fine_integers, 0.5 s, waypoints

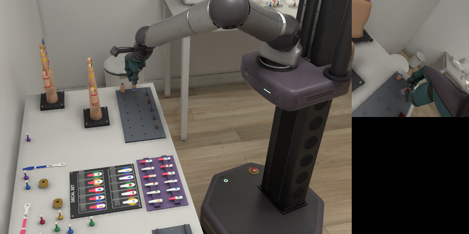R 467 -279 847, -1 0 -100, -2 -100 0, 6, tips 15 35 124, 24 57 125, 6 56 125, -10 43 55, -22 42 51. Base. Camera 922 966 1629, -37 -72 -58, -90 44 1
46665,-27929,84719,-31406,389,113,641,1465,3513,12405,2438,5677,12496,640,5632,12538,-1040,4330,5550,-2196,4187,5082,0,0,0

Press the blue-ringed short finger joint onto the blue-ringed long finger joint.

49550,-32627,86413,-31400,-1105,300,0,1510,4360,12184,2328,5225,12331,610,5215,12357,-1019,4281,5564,-2155,4181,5083,4,-3,0
